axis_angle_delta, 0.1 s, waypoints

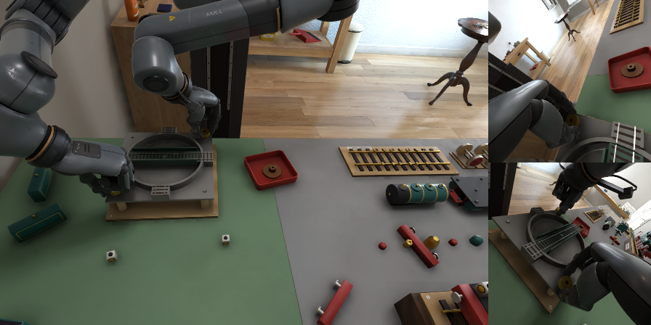R 537 -267 79, 0 0 -100, -20 98 0, 9, tips 16 28 123, 25 64 125, 6 44 71, -13 41 62. L 373 -85 78, 0 0 -100, 69 -73 0, 8, tips 16 -28 123, 25 -62 125, 6 -44 64, -13 -42 56. Base. Camera 903 -113 510, -68 18 -71, 17 98 9

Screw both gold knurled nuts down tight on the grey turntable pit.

right position: 0.0 -0.1 0.0; rotation: 0.46 0.01 -0.89 0.2; gripper: 0.0; thumb: 0.1 1.0 -0.2; index: -0.1 -1.1 -0.3; middle: 0.0 0.0 -0.4; ring: 0.0 0.0 -0.3
left position: -0.1 -0.1 0.1; rotation: -0.18 0.52 0.84 0.2; gripper: 0.0; thumb: 0.2 -1.5 -0.4; index: -0.1 1.5 -0.6; middle: 0.0 0.0 0.0; ring: 0.0 0.0 0.0
base: 0.0 0.0 0.0
